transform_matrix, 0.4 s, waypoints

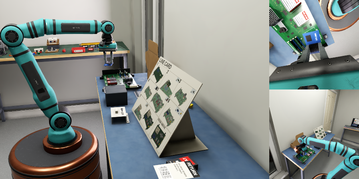R 388 138 985, 0 0 -100, -100 5 0, 29. Base. Camera 663 -1567 1422, -6 94 -35, 100 6 -2
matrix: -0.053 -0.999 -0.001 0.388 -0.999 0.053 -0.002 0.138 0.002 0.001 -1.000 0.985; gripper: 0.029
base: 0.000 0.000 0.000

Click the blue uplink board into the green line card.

matrix: 0.234 -0.972 -0.002 0.387 -0.972 -0.234 -0.005 0.143 0.004 0.003 -1.000 0.920; gripper: 0.000
